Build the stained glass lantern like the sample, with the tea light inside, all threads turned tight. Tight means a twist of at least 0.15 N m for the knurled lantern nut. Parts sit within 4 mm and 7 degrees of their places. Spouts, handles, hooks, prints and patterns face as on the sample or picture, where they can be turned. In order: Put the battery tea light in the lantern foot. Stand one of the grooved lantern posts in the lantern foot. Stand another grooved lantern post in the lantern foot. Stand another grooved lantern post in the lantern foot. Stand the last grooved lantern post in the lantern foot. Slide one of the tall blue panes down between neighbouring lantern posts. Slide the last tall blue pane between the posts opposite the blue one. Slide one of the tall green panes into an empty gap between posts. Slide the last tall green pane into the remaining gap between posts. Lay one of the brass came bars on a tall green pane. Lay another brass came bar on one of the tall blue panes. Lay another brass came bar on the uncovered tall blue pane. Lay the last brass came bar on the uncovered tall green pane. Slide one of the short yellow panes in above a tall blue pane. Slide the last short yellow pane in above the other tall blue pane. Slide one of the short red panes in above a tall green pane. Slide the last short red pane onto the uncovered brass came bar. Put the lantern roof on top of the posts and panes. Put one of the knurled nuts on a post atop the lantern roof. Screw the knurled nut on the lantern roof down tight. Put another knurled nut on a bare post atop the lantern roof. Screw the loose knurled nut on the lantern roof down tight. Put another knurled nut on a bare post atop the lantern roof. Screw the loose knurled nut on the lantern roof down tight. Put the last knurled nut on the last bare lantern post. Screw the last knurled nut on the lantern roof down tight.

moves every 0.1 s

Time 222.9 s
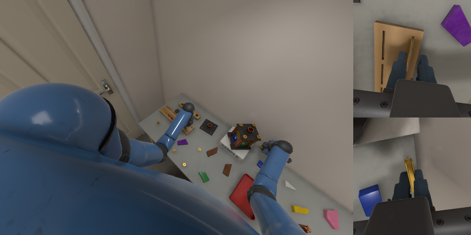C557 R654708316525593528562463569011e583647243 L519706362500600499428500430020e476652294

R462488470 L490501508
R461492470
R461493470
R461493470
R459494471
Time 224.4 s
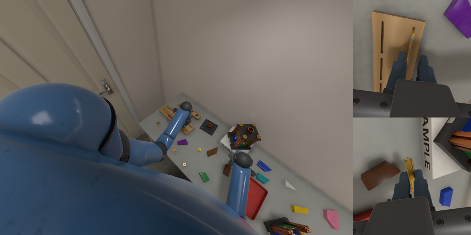C557 R593701300525593527563463569011e552657209 L516706364500600500428500430020e476652295

hold
hold
hold
hold
hold
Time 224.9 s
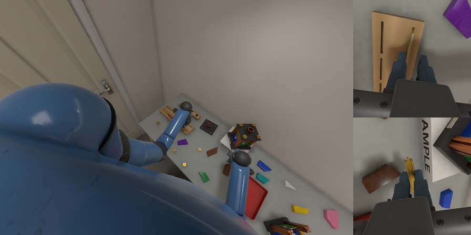C557 R592701301525593528563463568011e552657210 L516706364500600500428500430020e476652295

L500500501
hold
hold
hold
L500507501
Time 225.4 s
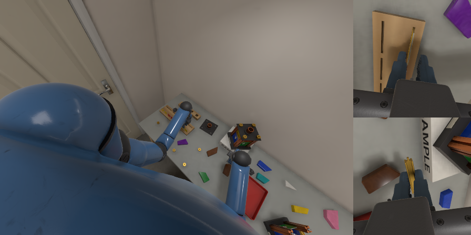C557 R592701301525593528563463569011e552657210 L516706364500600500428500430020e476652295

L501515502
L501520502
L500521501
L500517500
L500511499
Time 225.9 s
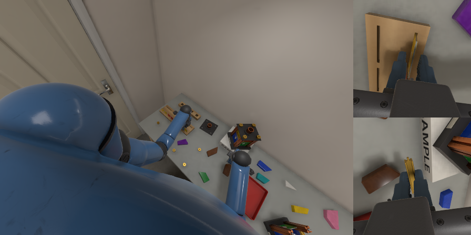C557 R592701301525593528563463569011e552657210 L517716365500600500428500430020e476652296

L500506499
hold
hold
L500499500500501500479
hold
hold
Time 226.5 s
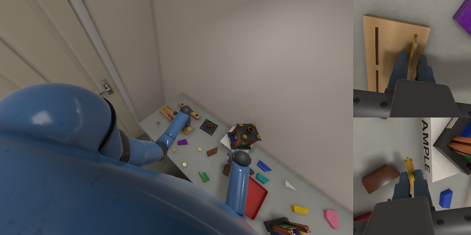C557 R592701301525593528563463569011e552657210 L517717365500600500428500431011e476652296

hold
hold
hold
R497496505500504500500 L500489500
R493493511499509501500 L500477500
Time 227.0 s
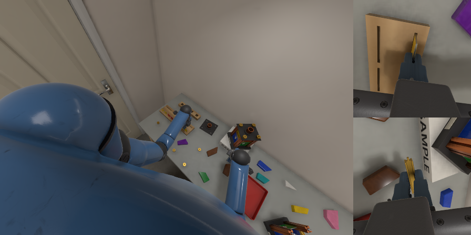C557 R591700303526593526566463566011e552657211 L517714365500600500428500431001e476652296

R489490517498514502500 L501466502
R487487522498517503500 L503458506500498500500
R486486523498518503500 L507456513500493500500
R485486523498519503500 L510460518499489500500
R485486523498519503500 L510468517499489500500
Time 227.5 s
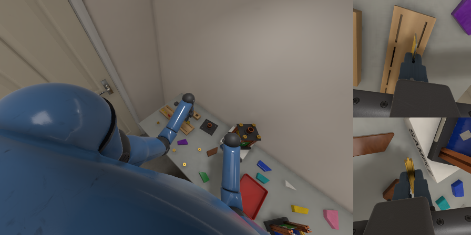C557 R584693315528595513586469541011e556656228 L520692371500600500436500423001e480649302

R485485524498519504500 L508478513500492500500
R485485523499519504500 L504489507500496500500
R485485523500518503500
R485486523500518503500
R484486524500519504500
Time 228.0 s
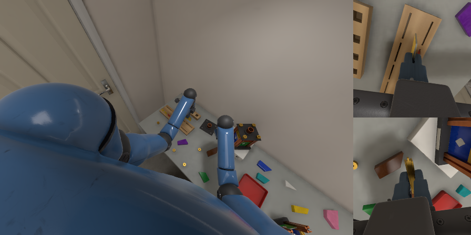C557 R576685328525597502597475508011e556651248 L522688373500600500441500420001e482647306

R484486524500519504500
R484487524500519504500
R484489525500518504500
R483491526501518504500
R482493526502519504500 L500499499
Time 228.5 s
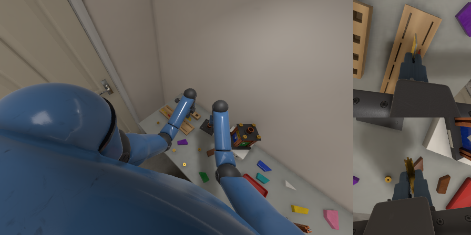C557 R566679342517598495595482473011e555641266 L522688373500600500440500420001e482647306

R483495526502519503500
R483497527502518503500
R483498526502518503500
R486500522502515503500
R490501516501511502500
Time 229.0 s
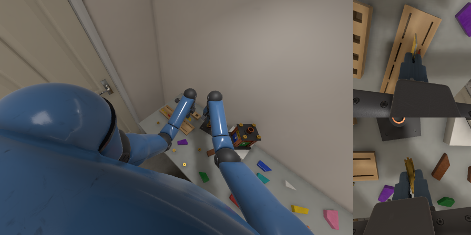C557 R558679355510599493582488444011e553629279 L522688373500600500440500420001e482647306

R495500508501506501500
hold
hold
hold
hold
hold
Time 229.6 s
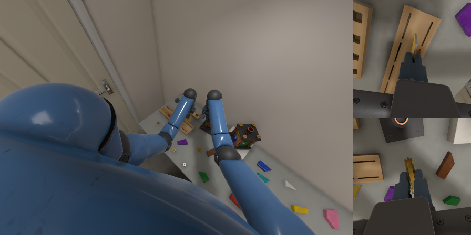C557 R557679357509599494580489441011e553627281 L522688373500600500440500420001e482647306

hold
hold
L500499499 B497500498
B487498491
B472496482
B459495473
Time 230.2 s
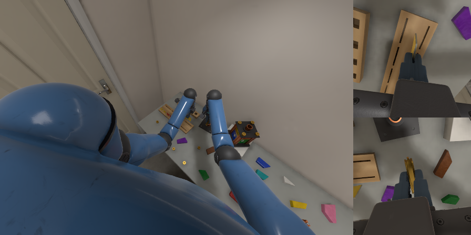C557 R557680355509599493580489441011e552627278 L521689372500600499440499420001e482646303

B449494467
B443493463
B441493462
B443494462
B450495466
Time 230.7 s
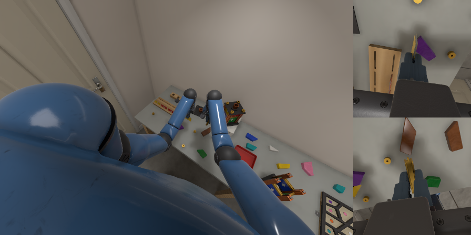C557 R557678358509599494580489441011e553628283 L522688374500600500440500420001e482647308

B459495472
B471496480
B485498489
B498499494
B505495488
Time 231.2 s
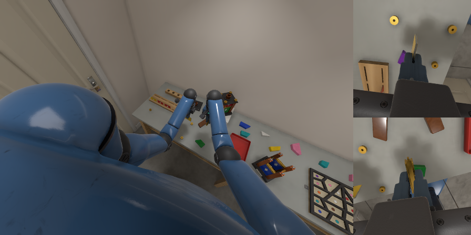C556 R558678358509599494580489441011e553628283 L522687374501600500440501420001e483647308

B508489474
B510483459
B512479447
B513475439
B515472432
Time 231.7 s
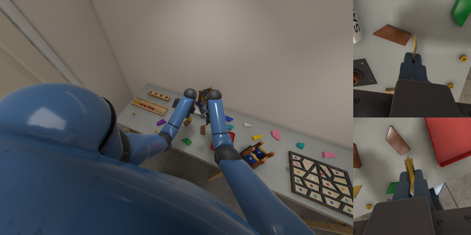C557 R557679357509599493580489441011e553627281 L522688373500600500440500420001e482647306

B516470429
B517471428
B516473430
B515475435
B513477443
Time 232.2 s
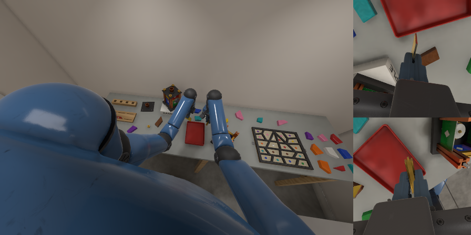C557 R557679357509599493580489441011e552627280 L522688373500600500440500420001e482647305

B511481453
B508486465
B505492479
hold
hold
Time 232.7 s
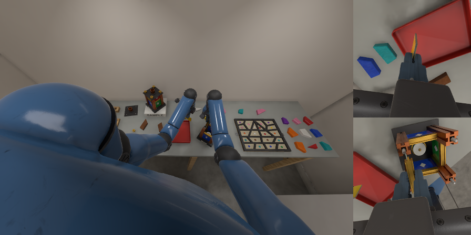C557 R557679357508599494580490441011e551627281 L521688373500600500440500420001e481647306

hold
hold
hold
hold
hold
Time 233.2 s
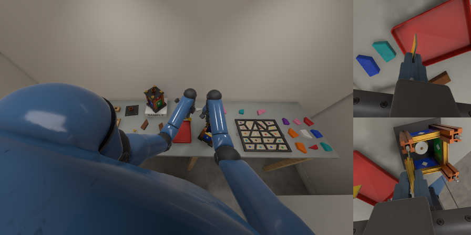C557 R557679357509599494580489441011e552627281 L522688373500600500440500420001e482647306

hold
hold
hold
R497499500 L497495501
R496500500 L494490501
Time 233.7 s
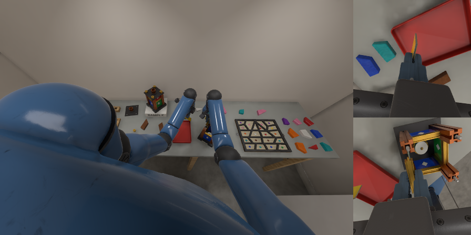C557 R557679357509599494580489441011e553627281 L521687373500600500440500420001e482647306

R497500500 L493488502
L493490502
L496493501
hold
L500499500
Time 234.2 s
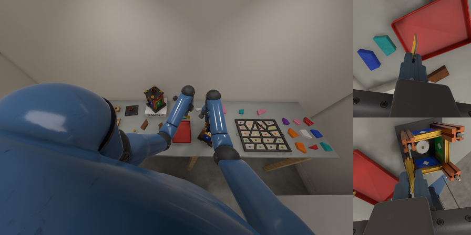C557 R556679357509599494580489441011e552627281 L519683374500600500440500420001e482646307

L500500500
hold
hold
R503502498502500497500
R505506497504500494500
R504510498505500493500
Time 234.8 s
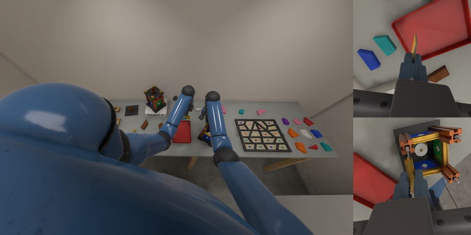C557 R557680356513599496580487441011e551629279 L519683374500600500440500420001e481646307

R503512499506500494500
R502511499
R501507500
R500505500
R499504500
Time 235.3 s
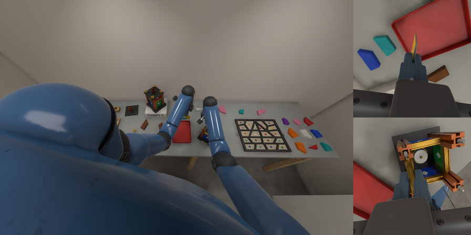C557 R558685356518598501579486440011e550633276 L519683374500600500440500420001e481646307

R498502498
R498502497
R499505498497500503500
R499507498494500505500
R500508498
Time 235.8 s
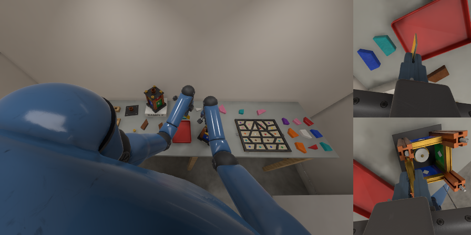C557 R558686357516599499579487440011e551631278 L519683375500600500440500420001e482646308

R500508498
R500508498497500501500
R500507498
hold
R500506498
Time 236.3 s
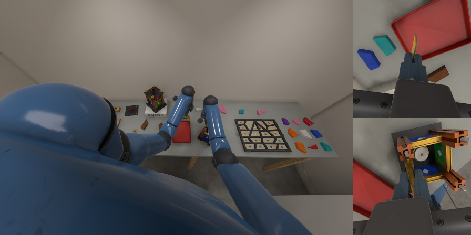C557 R558686357515599498579486440011e551631278 L519683374500600500440500420001e482647307

R500500497496500503500
R499493497495500504500
R500485499495500503500
R499483499496499502500
R499489499
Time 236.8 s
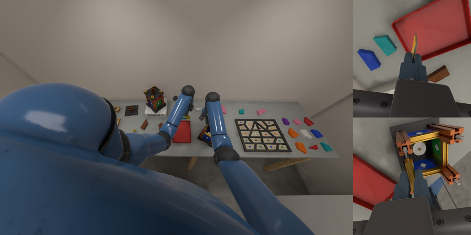C557 R557682355511599491580486442011e552627280 L518683374500600500440500420001e481646307

R500496499499500501500
hold
hold
R500500500
hold
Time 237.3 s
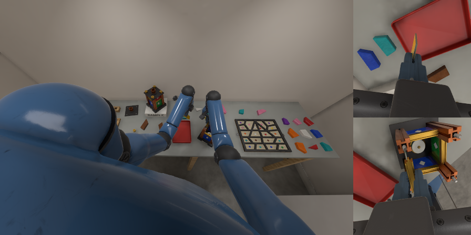C557 R557681355510599490580486442011e552627281 L519683374500600500440500420001e481646307

R499495499
R500488499
R501490501501500499500
R502500503502501498500
R501505502
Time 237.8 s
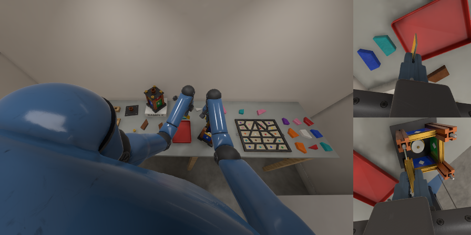C557 R558678356511599491580486441011e552627282 L519683374500600500440500420001e481646307

R500503501
R500500500501500500500
hold
hold
R499502499504500501500
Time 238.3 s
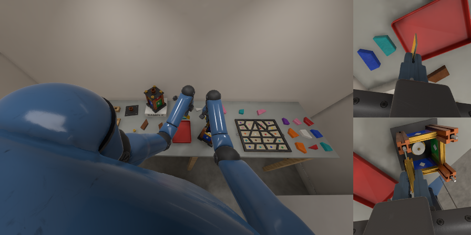C557 R558679356511599492580486441011e552627281 L519683374500600500440500420001e481646307

R499506499508499501500
R500510499508499499500
R501512500507500497500
R500511500505500497500
R500508500
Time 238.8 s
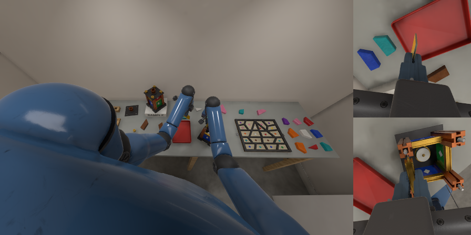C557 R558684356514599505580492440011e552635274 L519683374500600500440500420001e481646307

R500505500
R500504500
R499502499
R498501497499500501500
R499503498497500502500
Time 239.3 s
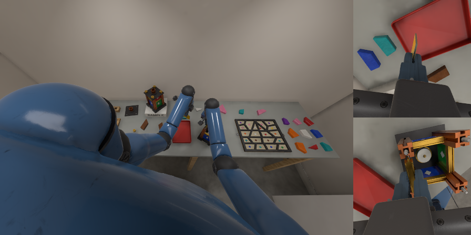C557 R557686356513599505580492440011e551635273 L519683374500600500440500420001e481646307

R500505500495500504500
R500504500496500503500
hold
hold
hold
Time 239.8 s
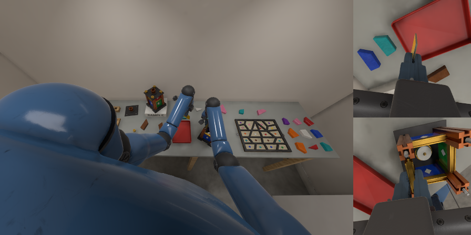C557 R557688355510600500580492441011e552633275 L519683374500600500440500420001e481646307

hold
hold
R500503501497500502500
R501507501495500504500
R501513501
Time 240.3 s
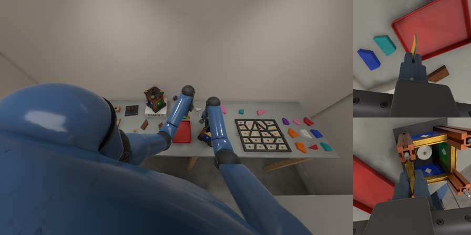C557 R558690356507600496580492441011e553630278 L519683374500600500440500420001e481646307

R500518500
R500519500
R500517500
R500512500
R500508500
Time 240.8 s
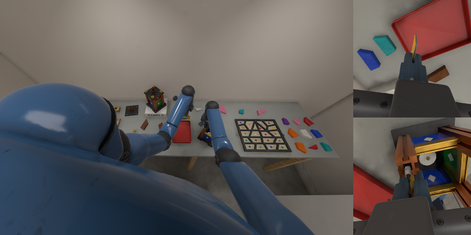C557 R558699356506600496580492441011e553629280 L519683374500600500440500420001e481646307

hold
hold
hold
R500500501500500500500
hold
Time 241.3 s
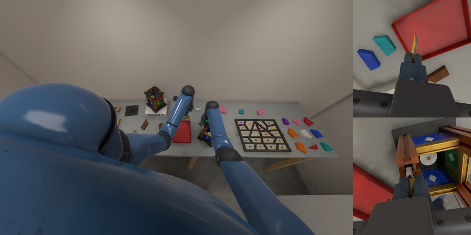C557 R557699356506600495580493441011e554628280 L519683374500600500440500420001e481646307

hold
hold
R500500500500500500500
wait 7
R500500500500500500510
hold
hold
hold
hold
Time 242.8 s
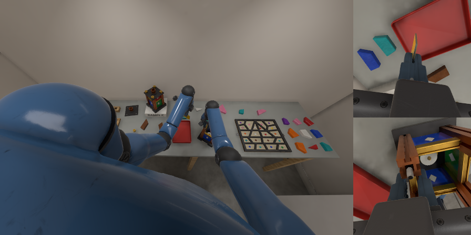C557 R557699356505600495580493441021e554628280 L519683374500600500440500420001e481646307

hold
hold
hold
R501491499501500499500
R501481499
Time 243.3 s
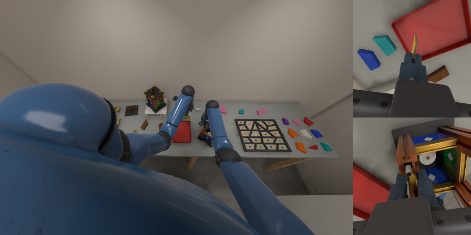C557 R558696356506600496580492441021e554629279 L519683374500600500440500420001e481646307

R500469499
R501458499 L502498499
R508455496 L511495499
R516460491 L523492499
R528474485 L535488498
